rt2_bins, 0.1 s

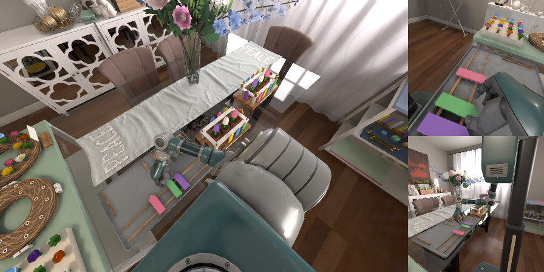R 328 -24 52, -42 1 -91, 2 100 0, 22, tips 15 21 124, 15 73 125, 6 44 75, -10 40 66, -22 39 59. Base. Head -46 60. Camera 98 -50 755, 34 -36 -87, -72 -69 0

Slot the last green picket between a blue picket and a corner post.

0 128 128 122 127 129 125 196 128 128 128 128 128 128 128 128 128 128 128 128 128 128 128 128 128 128 128 128
